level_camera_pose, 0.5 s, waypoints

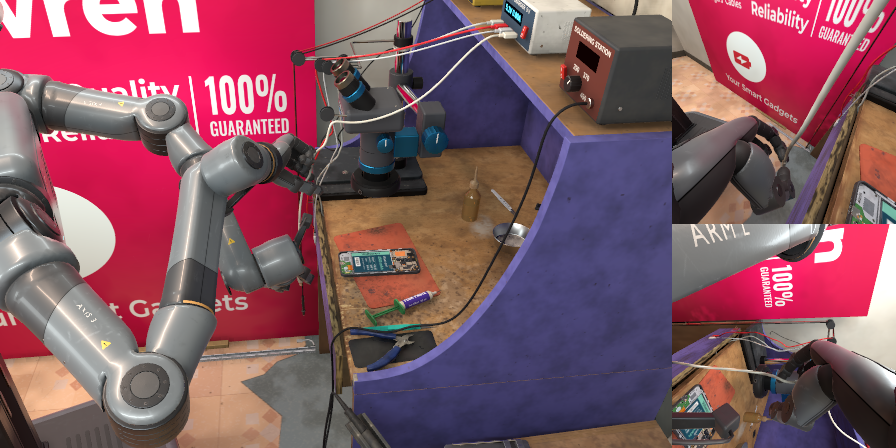R -40 572 934, 72 64 27, -20 -17 96, 16, tips 17 24 124, 25 69 125, 6 44 74, -13 40 66. L -70 809 942, 53 74 41, 81 -29 -51, 0, tips 18 -35 108, 25 -56 109, 6 -45 63, -14 -43 56. Base. Camera 887, 0 58 81, 100 0 0
R490643484572564527480483596016t500500500i500500500m500500500r500500500 L483702486553574541581471449000t500500500i500500500m500500500r500500500 B500500500

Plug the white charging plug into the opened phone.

R479634480557576531469485594018t500498500i500501500r500500499 Lt504485493i499516488
